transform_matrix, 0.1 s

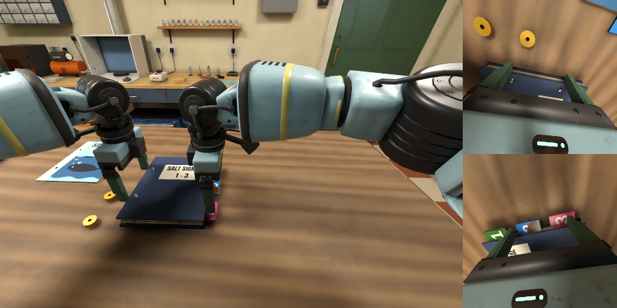R 565 -10 35, 0 -1 -100, -99 16 0, 104. L 622 183 35, 0 0 -100, 99 -16 0, 104. Base. Head -7 34. Camera 243 -11 350, 82 -11 -56, -13 -99 0
right matrix: -0.162 -0.987 -0.001 0.565 -0.987 0.162 -0.010 -0.010 0.010 0.000 -1.000 0.035; gripper: 0.104
left matrix: 0.161 0.987 -0.001 0.622 0.987 -0.161 0.005 0.183 0.005 -0.002 -1.000 0.035; gripper: 0.104
base: 0.000 0.000 0.000
head: -0.129 0.595

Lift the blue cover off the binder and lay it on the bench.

right matrix: -0.162 -0.987 0.003 0.564 -0.987 0.162 0.003 -0.006 -0.004 -0.002 -1.000 0.045; gripper: 0.103
left matrix: 0.162 0.987 -0.002 0.620 0.987 -0.162 -0.007 0.179 -0.007 -0.001 -1.000 0.045
